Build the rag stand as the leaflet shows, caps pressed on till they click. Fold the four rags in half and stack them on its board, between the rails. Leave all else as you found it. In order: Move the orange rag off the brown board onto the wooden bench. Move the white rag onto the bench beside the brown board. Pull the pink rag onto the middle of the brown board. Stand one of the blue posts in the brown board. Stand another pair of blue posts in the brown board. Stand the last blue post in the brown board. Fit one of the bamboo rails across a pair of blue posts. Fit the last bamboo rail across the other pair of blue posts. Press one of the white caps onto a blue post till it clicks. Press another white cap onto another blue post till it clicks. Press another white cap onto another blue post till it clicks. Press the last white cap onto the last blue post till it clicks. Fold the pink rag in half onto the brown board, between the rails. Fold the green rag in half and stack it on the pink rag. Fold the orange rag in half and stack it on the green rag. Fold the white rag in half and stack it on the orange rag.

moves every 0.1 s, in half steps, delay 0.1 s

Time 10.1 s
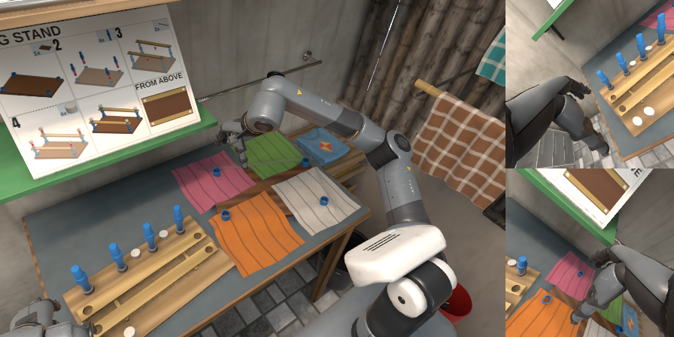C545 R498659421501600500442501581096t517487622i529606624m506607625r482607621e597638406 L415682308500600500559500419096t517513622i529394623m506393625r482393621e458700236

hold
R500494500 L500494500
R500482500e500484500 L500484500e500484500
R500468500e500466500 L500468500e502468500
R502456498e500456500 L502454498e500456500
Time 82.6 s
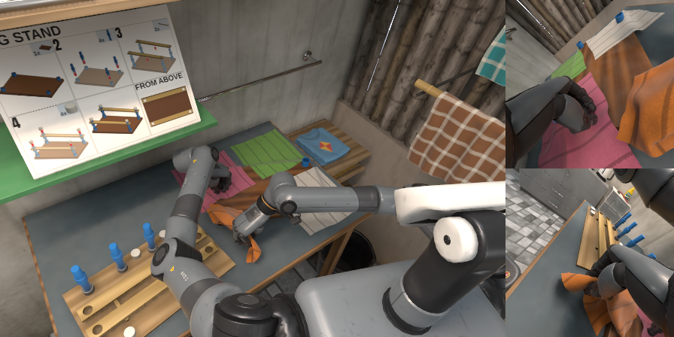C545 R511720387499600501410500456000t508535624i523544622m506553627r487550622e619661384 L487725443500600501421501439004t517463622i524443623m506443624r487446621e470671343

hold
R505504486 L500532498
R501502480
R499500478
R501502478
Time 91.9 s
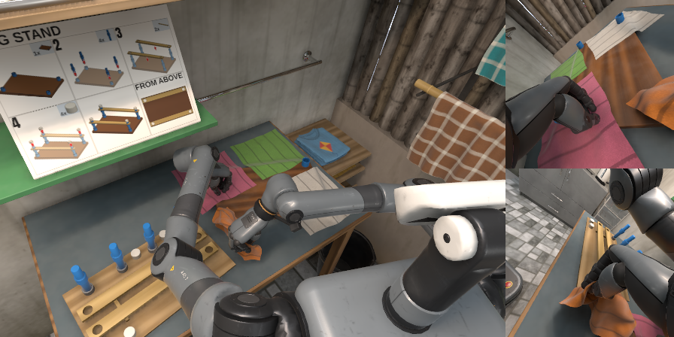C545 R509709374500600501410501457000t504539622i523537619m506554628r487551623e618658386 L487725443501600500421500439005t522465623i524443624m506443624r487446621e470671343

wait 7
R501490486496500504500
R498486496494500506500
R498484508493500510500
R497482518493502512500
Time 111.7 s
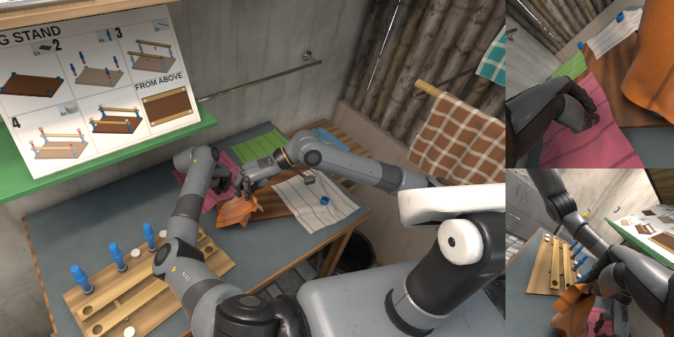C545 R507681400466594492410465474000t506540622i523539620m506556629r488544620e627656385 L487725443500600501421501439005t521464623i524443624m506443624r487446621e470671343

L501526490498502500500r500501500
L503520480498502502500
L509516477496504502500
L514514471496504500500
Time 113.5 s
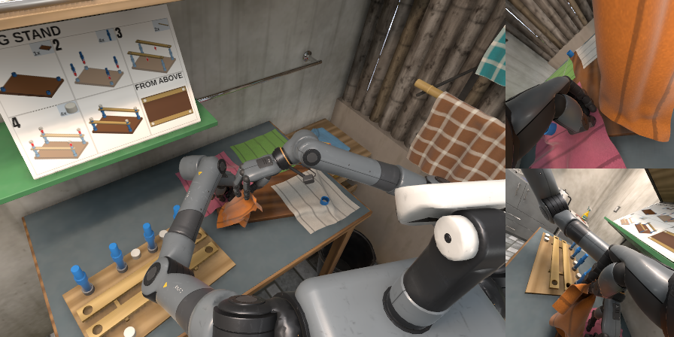C545 R507681401467594491410466475000t506540622i523539620m506556629r488544620e627656386 L493725434499600502417500444005t512465623i524445623m506443624r487447621e466677334

L507518482
L505510484
L505504488
L502498492
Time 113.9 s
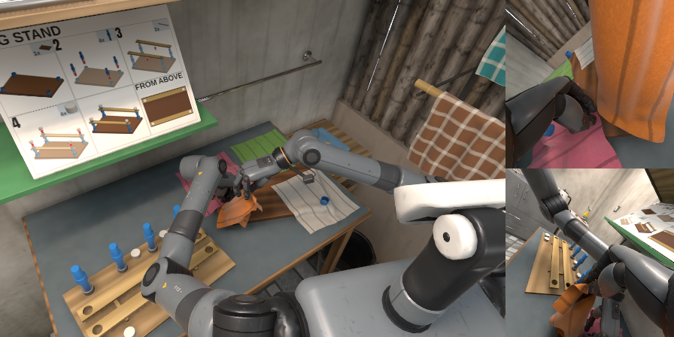C545 R507681401467594491410466475000t506540622i523539620m506556629r488544620e627656385 L494724432500600500417500445003t515463623i524444624m506443624r487447621e465677333

L502498494
L500498498
L500498500
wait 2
L506500498502500500500t500502501i500499500m500498500r499493500
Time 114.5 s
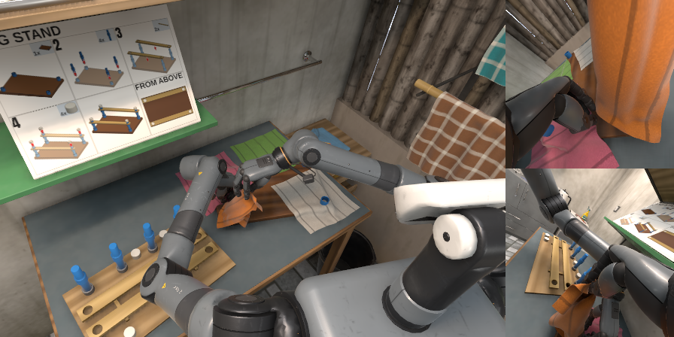C545 R507681401467594491410466475000t506540622i523539620m506556629r488544620e627656385 L494724431500600499417499445006t516464623i525441625m506442624r487447621e465677333

L510500497
L508500497502500500500m500498500
hold
Lr500499500
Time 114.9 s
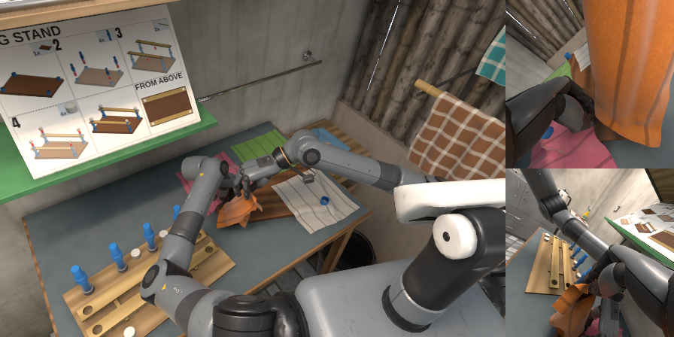C545 R507681401467594491410466475000t506540622i523539620m506556629r488544620e627656385 L496724431500600500417500445009t516466624i525440625m506440624r486440621e465678332

hold
hold
L500506498
L500512498
L500516500
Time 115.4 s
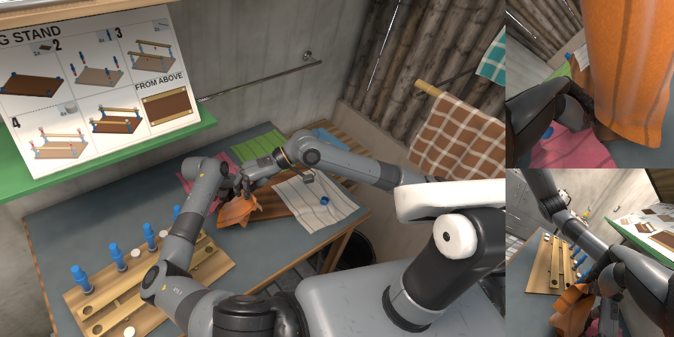C545 R507681401467594491410466475000t506540622i523539620m506556629r488544620e627656385 L495724431500600500417500445010t516466624i525440625m506440624r486440621e465678332

L500522500
L500526500t501500500
L500530498
L500534498
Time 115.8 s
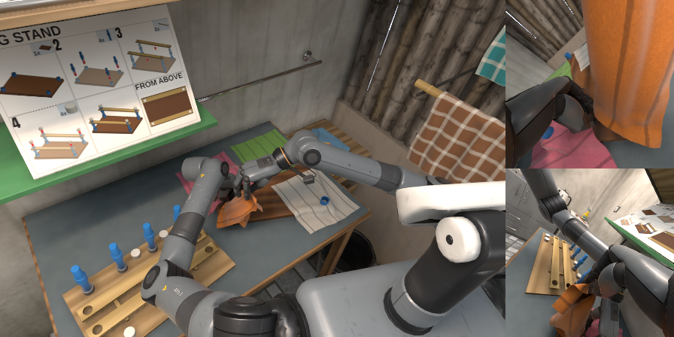C545 R507681401467594491410466474000t506540622i523539620m506556629r488544620e627656385 L495724431499600501417500445010t517467624i525441625m506440624r486440621e465677333

L500534498498500498500i500499500
L498536498t501500500
hold
L500536498t501500500
Lm500500501
hold
Lt501499500
Li500498500m500499501
hold
R498500506 Lt501498500
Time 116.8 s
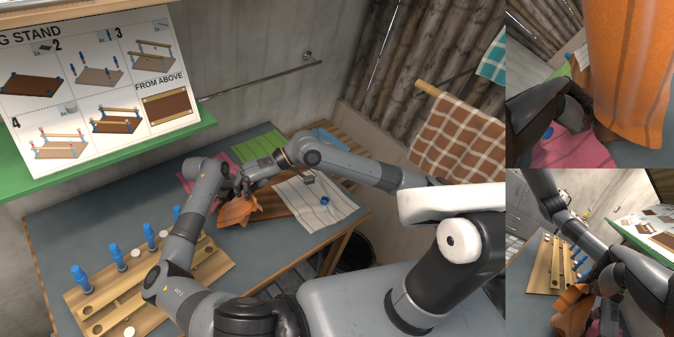C545 R507681401467594491410466474000t506540622i523539620m506556629r488544620e627656385 L496724431499600501417500445010t517468623i525441624m506441624r486440621e466678333

R494494508 Lm500498501
R487486511 L498536498t501497499i500501500m500501500r500504500
R483482513 Lt501493498i500503499r500505500
R483482513 Lt501489497i500505498m500503499
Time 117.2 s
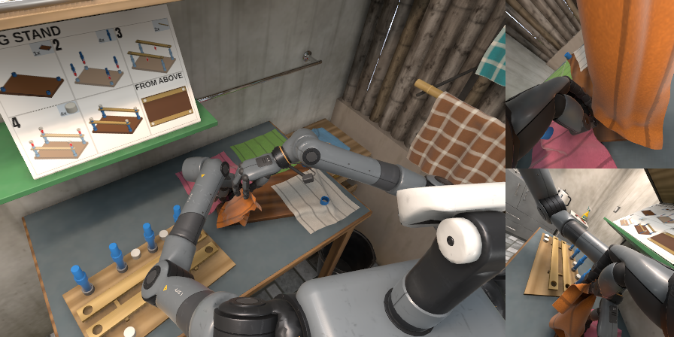C545 R506679401467594491410466474000t506540622i523539620m506556629r488544620e626655386 L496724431499600501417500445011t517468623i525439624m506441624r486441621e466678333

R483478511 Lt502486496i499506498m500503499
R483476511 Lt502483495i500506498m500505498
R483474511 Lt502483495
R485472511
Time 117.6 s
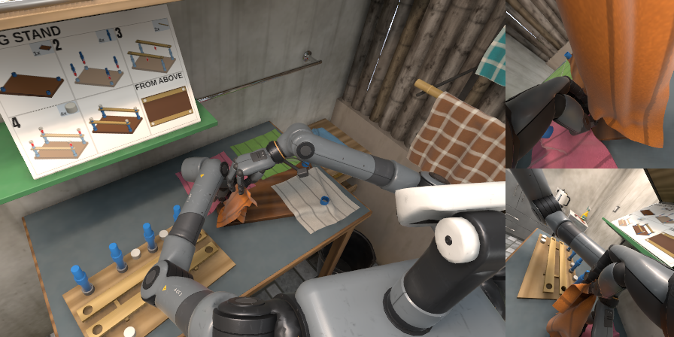C545 R502677403467594491409466474000t506540622i523539620m506556629r488544620e622653387 L495725431499600501417500445005t517465622i524446622m506442623r487445621e465678333

R493476510 Lt500489497m500501500
L512532501t498506503i501493503m500494503r500495500
Lt498508503m500492503
R504480504 L510534501t498507503m500492503
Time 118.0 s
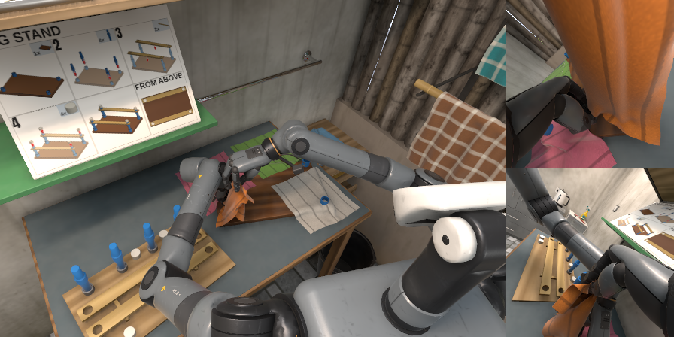C545 R500675403468594491409467474000t506540623i523539620m506555629r488544620e619652388 L494725431499600500417500444000t518462622i524446622m506445623r487444621e465677332

Lt498505502m500494502
R498480502 L498536496
L498538494t498501500
hold
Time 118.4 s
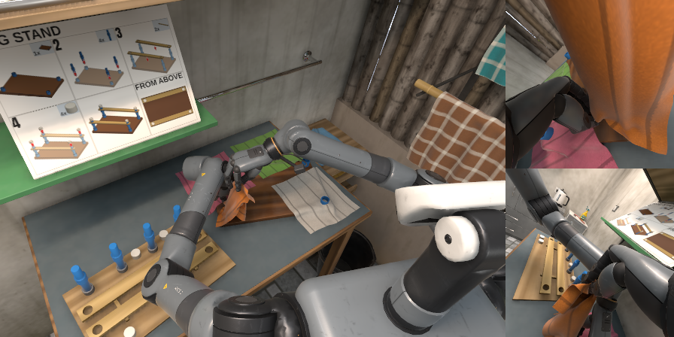C545 R500675404468594491409466475000t506540623i523539620m506555629r488544620e619652388 L496724432499600500417499445012t518468624i525440624m506439625r486440621e466677333

R498478502 L498538494
R498476502 Lt498500500m500498501
R498472502 Lt497500500
R496470502
